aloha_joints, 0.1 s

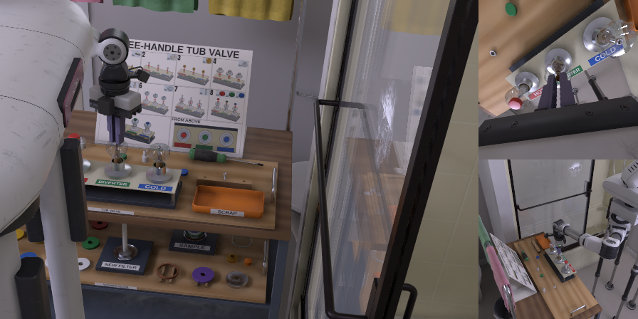R joints -34 110 88 123 72 82 -58, 584 -195 1005, -1 1 -100, -51 -86 0, 8. Torso joints 671. Base. Camera -644 -339 1700, 85 -10 -52, -8 -99 7
[-0.589, 1.913, 1.534, 2.146, 1.256, 1.426, -1.008, 0.07, 0.671, 0.000, 0.000, 0.000]

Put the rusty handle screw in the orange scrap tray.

[-0.592, 1.911, 1.534, 2.146, 1.254, 1.423, -1.015, 0.04, 0.671, 0.000, 0.000, 0.000]
